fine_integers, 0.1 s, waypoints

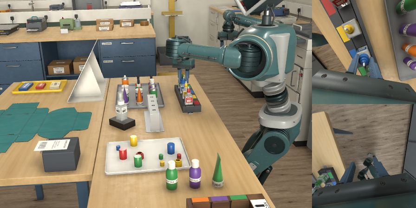R 308 -418 191, 0 0 -100, -82 -58 0, 52. L 442 -71 95, 0 -1 -100, 100 -7 0, 29. Base. Camera -236 1572 650, 43 -83 -36, -89 -45 -2
30810,-41802,19066,-27877,14457,1,5209,44188,-7051,9531,23002,21341,-156,2902,0,0,0

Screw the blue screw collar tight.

30863,-41733,19051,-27862,14561,9,5209,44216,-7100,9557,29076,11749,-55,0,1,38,8
